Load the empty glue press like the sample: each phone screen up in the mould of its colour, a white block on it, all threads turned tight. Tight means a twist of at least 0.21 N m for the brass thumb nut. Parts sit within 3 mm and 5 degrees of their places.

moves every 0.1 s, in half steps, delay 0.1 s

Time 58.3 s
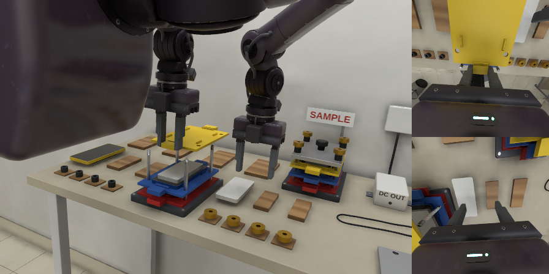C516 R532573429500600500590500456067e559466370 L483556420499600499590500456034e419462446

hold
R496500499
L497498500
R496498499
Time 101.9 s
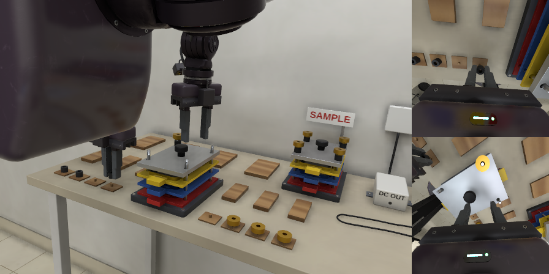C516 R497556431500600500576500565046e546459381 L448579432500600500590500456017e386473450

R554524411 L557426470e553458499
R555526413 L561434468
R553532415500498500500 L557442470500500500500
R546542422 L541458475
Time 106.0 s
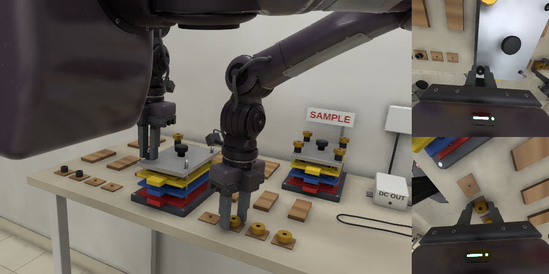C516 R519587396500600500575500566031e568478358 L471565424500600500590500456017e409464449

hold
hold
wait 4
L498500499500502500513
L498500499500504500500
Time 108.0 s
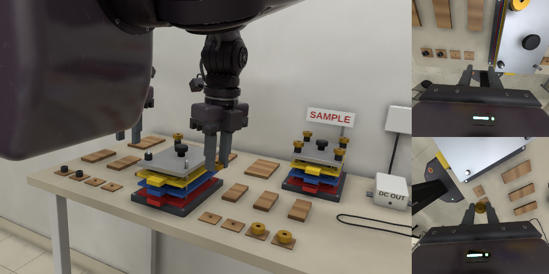C516 R506559403500600500575500566025e562462364 L455558430500600500589500454036e389460448

R411492549e428488576 L411534536500498500500
R413496547 L412534534
R421498543 L417538531
R431498536 L424542528
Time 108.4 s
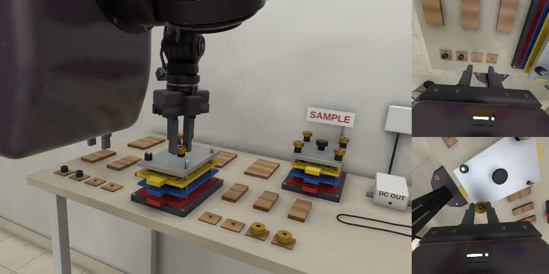C516 R487556415500600500575500566025e546458381 L435565439501600499589499455036e368466443

R449498525 L444542521502498501500e454542478
R468498516 L469542512e477538490
R487498508 L488536503e497526500
L498526499
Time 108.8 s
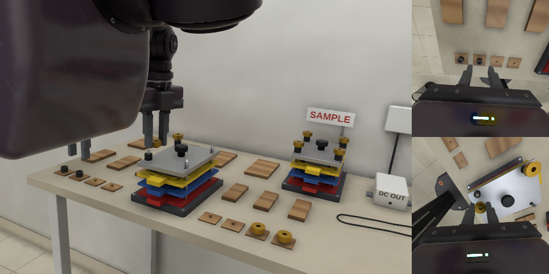C516 R474556421500600500575500566025e535459389 L422575444500600500590500456036e356475438

L502512497
L501502498
hold
hold
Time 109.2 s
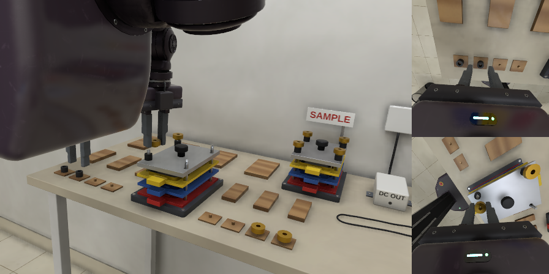C516 R474556422500600500575500566025e535460389 L422579444500600500590500456036e357477438

hold
hold
R505500496 L502498497
L505496496
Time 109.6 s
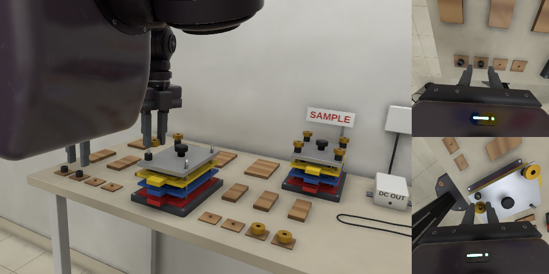C516 R474556422500600500575500566025e535460389 L422579444500600500590500456036e356477438

hold
L502498497
hold
hold
hold
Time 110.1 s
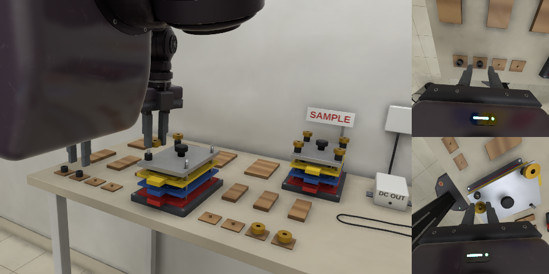C516 R475556422500600500575500566025e535460389 L423579444500600500590500456036e357476438

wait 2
R493502502 L500510497
R485504506 L500520497e500520503
R482506507 L498526499
R485506506 L497526498
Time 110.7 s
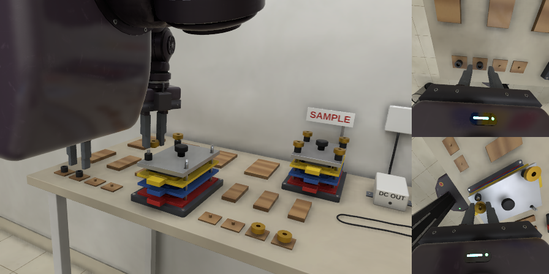C516 R473557423500600500575500566025e533460390 L423581444500600500590500456036e357478439

R492506501 L500520497
R500508497 L502516497
R502510497 L502508497
R501510498
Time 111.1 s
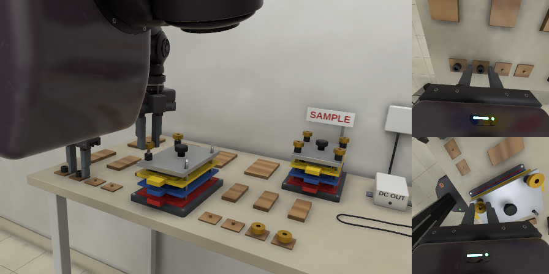C516 R471559424500600500575500566025e531461391 L422587444500600500590500456036e358481440

R500506497
hold
L501498498500500500464
hold
hold
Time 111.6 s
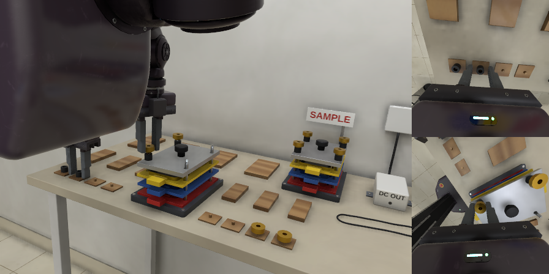C516 R471560424500600500575500566025e531462392 L422587444500600500590500456036e358481440

hold
hold
hold
hold
hold
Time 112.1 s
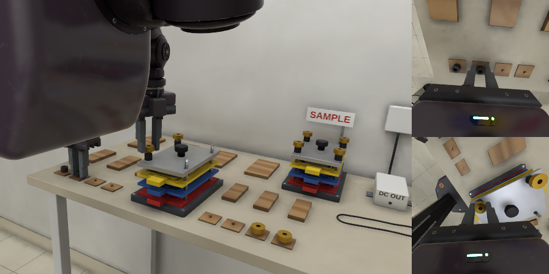C516 R471560424500600500575500566025e531462392 L422587444500600500590500456018e358481440

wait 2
R502500497500500500515
R502500497500502500500
hold
R502500497500502500500
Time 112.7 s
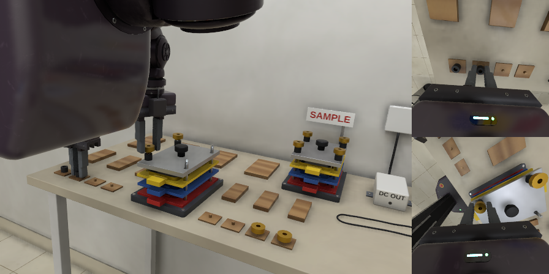C516 R471560424500600500576500565036e531462392 L422587444500600500590500456017e358481440

hold
R500496497500502500500 L500496497
R504480495 L500480497
R512468491501500498506 L504462498
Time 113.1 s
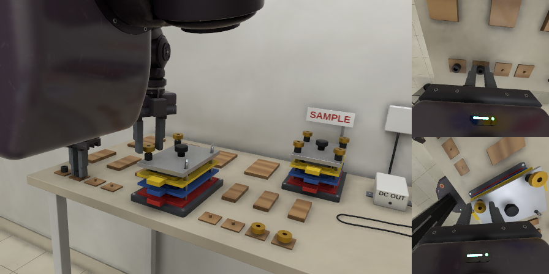C516 R471560424500600500577500564040e531462392 L422586444500600500590500456017e358481439

R534474478 L521448496
R558486466 L538440493
R579502457e566494455 L565442493
R588516449499498502500e569500447 L586452492
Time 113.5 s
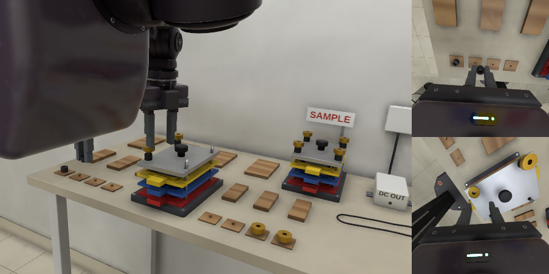C516 R480555419501600501577499564041e539459387 L428575444500600500590500456017e359477440

R591522448e569506441 L596460492
R590520450 L597466490
R587520447 L597468490e600464522
R588520446 L594470491e602462514
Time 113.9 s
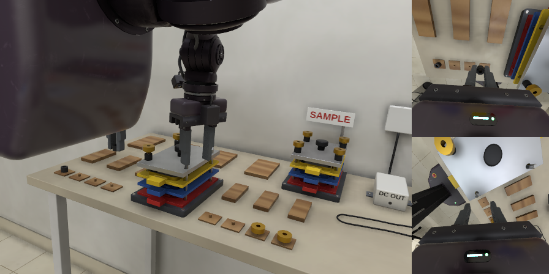C516 R501560408500600500576500565046e555460373 L450566442500600500590500456017e378472448

R589522447501498498500 L596468492e598472506
R588524449 L599468491e598464496
R584532451 L599468491e597468490
R575540456e535538423 L596470492e592482487
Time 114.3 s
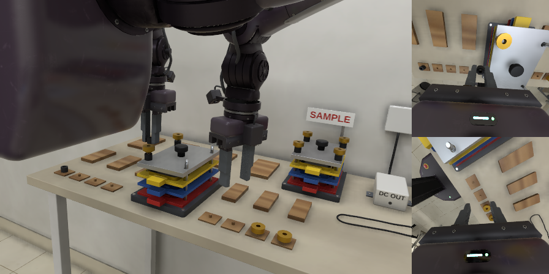C516 R520566396500600501575500566046e568463353 L471560441500600500590500456017e401464449

R554546468498498499500e525548446 L595472493
R532548481e514548475 L594472495
R510540493e508540493 L585480493e584492471
R500528497 L575492493e575486466
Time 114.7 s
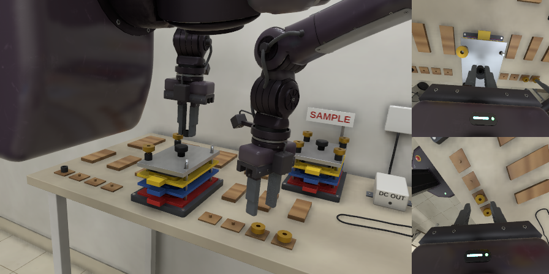C516 R531576390500600500575500566046e573473340 L493554439499600500590500456017e421460445

R497514500 L548508496e554496475
L522518497
R496498499 L506514499
hold
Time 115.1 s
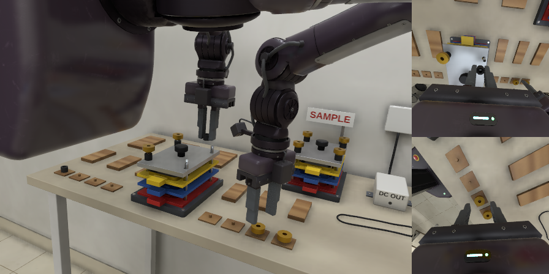C516 R531579390500600500575500566046e574476341 L503556438500600500590500456017e433460440

hold
hold
hold
hold
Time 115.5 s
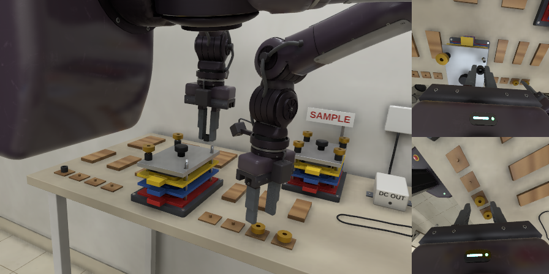C516 R531579390500600500575500566046e574476341 L503556439500600500590500456017e433460440

R496498499 L494500498
R494498501 L491500498
R494498501
hold
L497498500
